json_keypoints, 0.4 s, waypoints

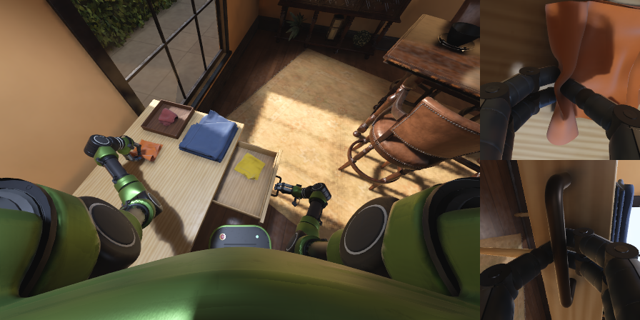R 394 -214 724, 33 91 -25, 9 24 97, 0, tips 0 -4 142, 12 1 143, -12 1 143. L 535 564 850, 5 0 -100, 96 -27 5, 0, tips 0 9 143, 12 -8 145, -12 -8 145. Base. Head 0 62. Camera 98 1 1625, 47 0 -88, 0 -100 0
{"right": {"points": [354.0, -323.4, 754.3, 392.9, -216.8, 714.1, 394.7, -212.0, 733.5], "thumb": [0.0, -4.0, 142.4], "index": [11.5, 1.5, 143.0], "middle": [-11.5, 1.5, 143.3]}, "left": {"points": [528.6, 563.3, 969.7, 544.7, 561.1, 850.4, 525.5, 566.5, 849.3], "thumb": [0.0, 8.6, 143.3], "index": [11.5, -8.2, 145.4], "middle": [-11.5, -7.6, 145.4]}, "base": [0.0, 0.0, 0.000], "head": [-0.002, 1.082]}

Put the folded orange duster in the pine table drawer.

{"right": {"points": [353.6, -324.5, 755.8, 392.5, -217.9, 715.6, 394.3, -213.1, 734.9], "thumb": [0.0, 11.5, 133.6], "index": [11.5, -7.0, 138.0], "middle": [-11.5, -7.5, 138.1]}, "left": {"points": [490.8, 531.0, 1060.7, 513.0, 536.6, 942.5, 494.2, 543.2, 940.9], "thumb": [0.0, 0.6, 139.3], "index": [11.5, -1.2, 142.3], "middle": [-11.5, -0.7, 142.4]}, "base": [-0.1, 0.0, 0.000]}
